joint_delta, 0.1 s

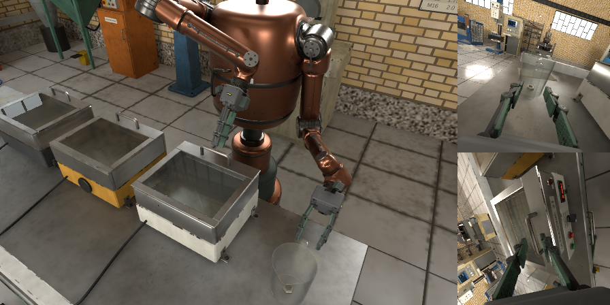R joints 114 18 -94 109 -113 80 30, 458 101 1114, 64 -1 -77, -77 0 -64, 32. L joints -7 1 28 114 54 -39 133, 547 481 951, 99 0 -17, 0 -100 0, 52. Torso joints 521. Camera 1167 569 1730, -67 -41 -62, -52 85 0

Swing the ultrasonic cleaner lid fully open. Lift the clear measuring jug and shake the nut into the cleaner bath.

R478493480473476481488468 L540501499460476510503460
